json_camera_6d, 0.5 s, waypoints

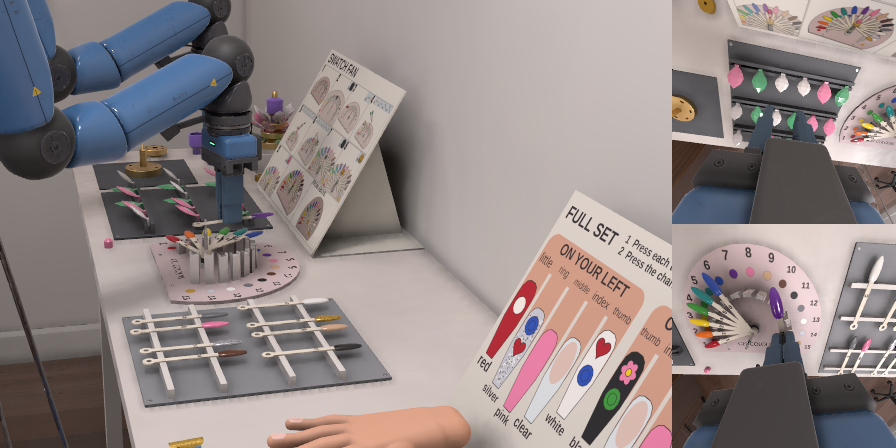R -156 -16 1649, -1 96 30, 48 26 -83, 7. L -221 -165 2008, -1 95 30, 27 29 -92, 31. Base. Camera 594, 1 -95 -31
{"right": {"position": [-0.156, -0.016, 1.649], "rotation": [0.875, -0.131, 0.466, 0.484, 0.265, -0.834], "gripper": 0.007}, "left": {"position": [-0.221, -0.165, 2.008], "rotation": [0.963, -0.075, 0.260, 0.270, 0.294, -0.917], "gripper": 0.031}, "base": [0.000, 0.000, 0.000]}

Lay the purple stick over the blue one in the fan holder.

{"right": {"position": [-0.155, -0.031, 1.724], "rotation": [0.850, -0.148, 0.506, 0.527, 0.261, -0.809], "gripper": 0.000}, "left": {"position": [-0.220, -0.164, 2.007], "rotation": [0.963, -0.075, 0.259, 0.270, 0.293, -0.917], "gripper": 0.031}, "base": [0.000, 0.000, 0.000]}
